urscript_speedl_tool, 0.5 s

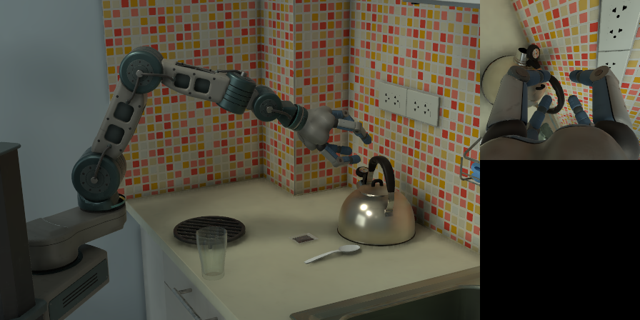R 269 469 1700, 85 46 25, 50 -54 -68, 55, tips 0 -37 158, 37 0 158, 0 37 158, -37 0 158. Camera 1589, -1 28 96, 100 3 0

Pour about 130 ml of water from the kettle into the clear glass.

speedl(in_tool([-0.096, 0.073, 0.006, -0.10, 0.15, 0.24]), a=5)
rq_move(167)
set_thumb([0.000, 0.000, 0.000])
set_index([0.000, 0.000, 0.000])
set_middle([0.000, 0.000, 0.000])
set_ring([0.000, 0.000, 0.000])
